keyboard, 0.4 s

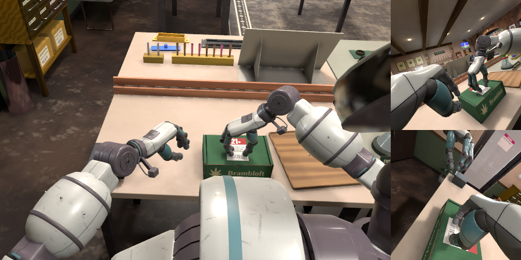R 171 800 834, 2 100 3, -99 1 17, 29, tips 21 33 154, 30 82 155, 6 83 155. L -27 714 746, 45 82 36, -35 53 -77, 14, tips 21 -40 154, 30 -75 155, 6 -75 154. Base. Camera 1686, 2 65 76, 100 -3 0

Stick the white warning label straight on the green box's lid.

R> d20 f1 w4
